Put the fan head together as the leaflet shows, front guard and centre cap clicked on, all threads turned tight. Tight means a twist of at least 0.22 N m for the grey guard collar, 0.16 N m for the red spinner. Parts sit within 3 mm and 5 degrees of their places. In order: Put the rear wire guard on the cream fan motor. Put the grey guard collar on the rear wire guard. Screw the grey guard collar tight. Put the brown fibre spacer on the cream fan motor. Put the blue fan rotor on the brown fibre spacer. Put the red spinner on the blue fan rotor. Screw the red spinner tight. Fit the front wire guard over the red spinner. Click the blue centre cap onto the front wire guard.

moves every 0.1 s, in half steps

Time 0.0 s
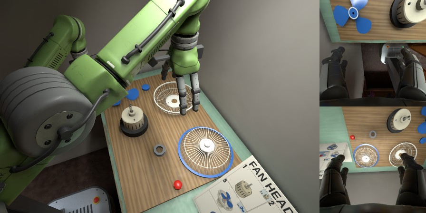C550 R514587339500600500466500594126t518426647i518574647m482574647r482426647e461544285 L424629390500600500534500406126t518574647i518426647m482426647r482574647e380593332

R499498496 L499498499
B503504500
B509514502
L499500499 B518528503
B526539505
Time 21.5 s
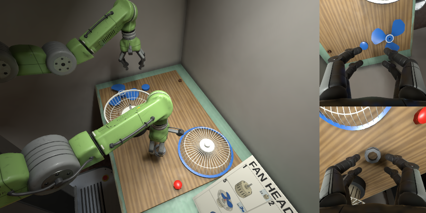C550 R499661334500600500478500403057t519464646i518536646m482537647r482463647e440590285 L466629427500600500400500490050t519533646i518467647m482468647r482533647e408587380

hold
R497510497
R496534498
R496548498
R499544499
R499534499501500499500
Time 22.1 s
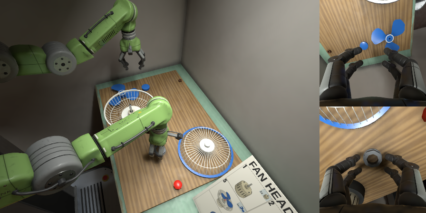C550 R498667334499600500478500403057t519464646i518536646m482537647r482463647e440592285 L466629427500600500400500490050t519533646i518467647m482468647r482533647e408587380

R499528499
R497520497
hold
hold
hold
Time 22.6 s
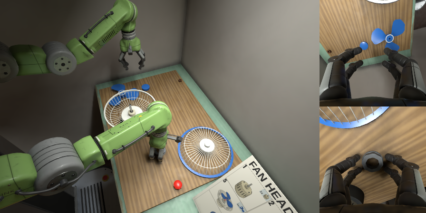C550 R499673334500600500478500403057t519464646i518536646m482537647r482463647e440594285 L466629427500600500400500490050t519533646i518467647m482468647r482533647e408587380

Rt500505500i500495500m500494500r500506500
Rt500511500i500489500m500489500r500511500
Rt500512500i500488500m500488500r500512500
Rt500507500i500492500m500493500r500507500
Rt500509497i500486496m500486496r500514496
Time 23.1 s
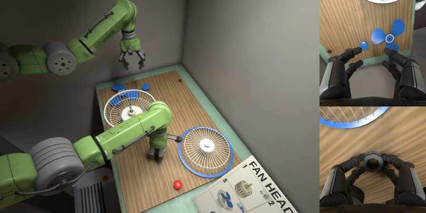C550 R499673334500600500478500403038t519474647i518527647m482527647r482473647e440594285 L466629427500600500400500490050t519533646i518467647m482468647r482533647e408587380

Rt500521492i500468487m500469487r500531487
Rt500532484i500454474m500455474r500545474
Rt499526488i500461481m500462481r500538481
R499496499t499521492i500468486m500468486r500532486
R499490499i500467486
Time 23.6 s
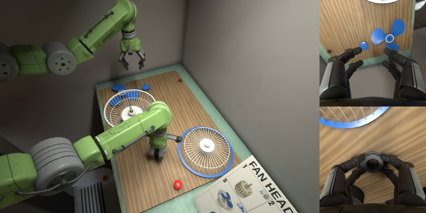C550 R499672334500600500478500403033t519476645i518525646m482524646r482475645e440594285 L466629427500600500400500490050t519533646i518467647m482468647r482533647e408587380

R499480499
R499468499
R499462499
R499456499
R497466497
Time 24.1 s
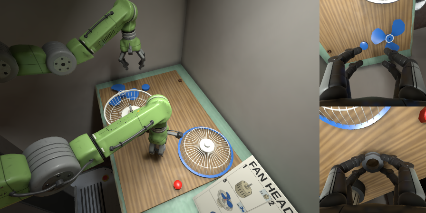C550 R498664334500600501478501403033t519476645i518525646m482524646r482475645e439592285 L466629427500600500400500490050t519533646i518467647m482468647r482533647e408587380

R499482499t499523491i500465484m500466484r500534485
Rt499522491i500466484m500467485
Rt499521492i500467486m500468486r500532487
hold
R499484499500494500500
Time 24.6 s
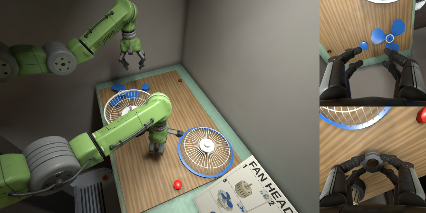C550 R499663334500600500478500402033t519476645i518525646m482524646r482475645e440591285 L466629427500600500400500490050t519533646i518467647m482468647r482533647e408587380

R497456497500482500500
R499422499500466500500
R496396498500452500500t499523491i500465484m500466484r500534485
R491388505500442500500t499526489i500461480m500462481r500538481
R481398518500436500500t499529487i500457477m500458477r500542478
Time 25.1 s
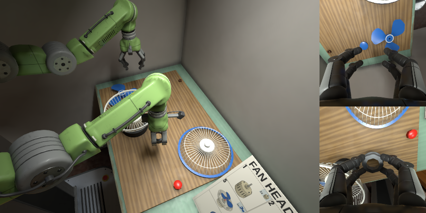C550 R497641335501600501515501401033t519476645i518525646m482524646r482475645e438584284 L466629427500600500400500490050t519533646i518467647m482468647r482533647e408587380

R468420533499430501500t499531485i500455475m500456475r500544476
R454442548499424501500
R438464566499416501500
R422480581500408500500
R413492589500404500500
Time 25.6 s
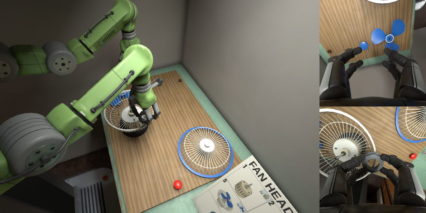C550 R483630351500600500577500436032t519477645i518525646m482524646r482476645e436575289 L466629427500600500400500490050t519533646i518467647m482468647r482533647e408587380

R412496590500402500500
R422500581500414500500
R440504562501434501500
R462516538501458501500 L500498497
R480534519503478500500
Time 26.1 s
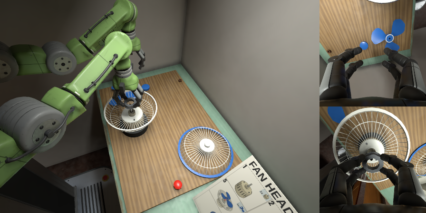C550 R468632368500600499600500491032t519477645i518525646m482524646r482476645e433573299 L466629427500600500400500490050t519533646i518467647m482468647r482533647e408587380

R491548505503490500500
R497552500t499527488i500459478m500459479r500540480
R500542497t499530486i500455475m500456475r500544476
hold
Rt499528488i500458478m500459478r500541479
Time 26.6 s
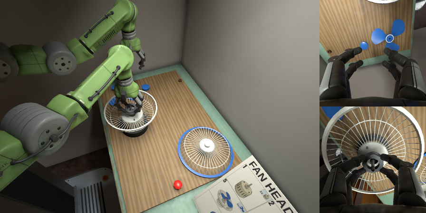C550 R467642368500600500600500494032t519477645i518525646m482524646r482476645e433578299 L466629427500600500400500490050t519533646i518467647m482468647r482533647e408587380

Rt499521492i500466485m500466485r500533486
Ri500467485m500468485r500532486
hold
R499500499m500468486r500532487
R497510497
R499518496
R499518496
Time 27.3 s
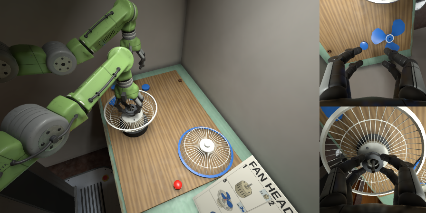C550 R467643368500600500600500494033t519476645i518525646m482524646r482475646e433578299 L466629427500600500400500490050t519533646i518467647m482468647r482533647e408587380

R500514497
R500512497
R500510497500504500500
R499506499500524500500
R499504499500550500500t500525490i500463482m500464482r500536483
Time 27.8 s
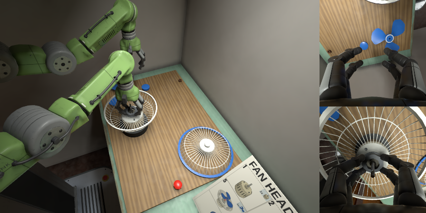C550 R467646368500600500600500491033t519476645i518525646m482524646r482475646e433580299 L466628426500600500400500490050t519533646i518467647m482468647r482533647e408587380

R499504499500582500500t500528488i500459479m500460479r500540480
R499504499501606501500t499531486i500455475m500456475r500544476
R500504497501618501500
R500504497501620501500t499530486
R500504497500620500500
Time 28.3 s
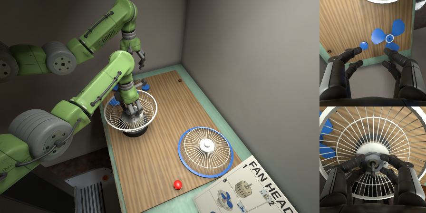C550 R467647368500600500554500416032t519477645i518525646m482524646r482475645e433584299 L466629427500600500400500490050t519533646i518467647m482468647r482533647e409587380

R500504497500622500500
R500504497501622499500
R500504497503622500500
R499504496503620500500
R499504496500620500500
